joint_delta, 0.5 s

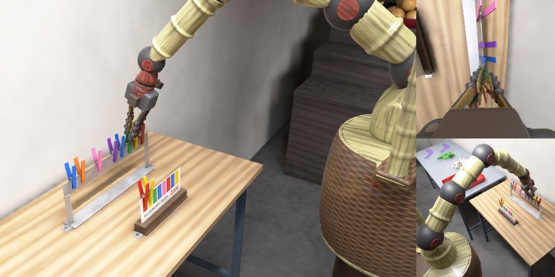R joints -24 55 4 79 -10 23 -71, 777 311 200, 34 8 -94, 91 21 35, 14. Torso joints 396. Camera -226 1058 819, 59 -66 -46, -74 -67 3

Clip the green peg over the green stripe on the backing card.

R498447501538503515498486
